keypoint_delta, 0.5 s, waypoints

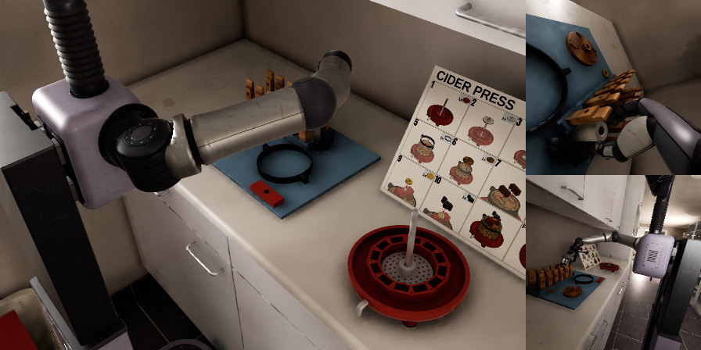R 76 776 1198, 16 98 13, -62 0 78, 35, tips 12 15 104, 20 64 105, 5 63 105, -8 34 55. Base. Camera 868, -4 63 78, 100 7 0

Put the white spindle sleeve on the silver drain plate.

R501519500492500510507500491t500506500i500493500m500492500r500500500 B500500500
